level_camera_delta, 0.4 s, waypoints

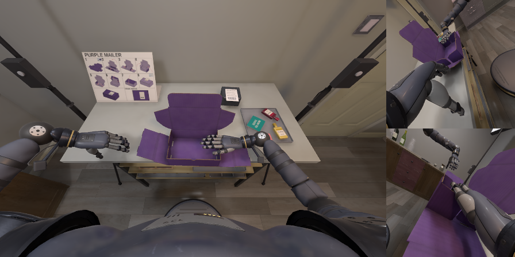R 119 613 281, -55 83 -9, -84 -54 8, 30, tips 55 104 75, 27 143 97, 4 154 102, -18 145 97, -40 123 84. L -336 504 233, 16 99 4, -96 17 -22, 96, tips 15 12 123, 21 -105 124, 4 -106 125, -13 -105 122, -28 -102 103. Base. Head 0 54. Camera 919, 0 81 58, 100 0 0

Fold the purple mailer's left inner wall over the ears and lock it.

R500507499499500500501t503499501i500500500m500500500r500500500l499498503 L500500501500500500500t500499500i500499499m500500500r500500500l500498500 B500500500 E499500
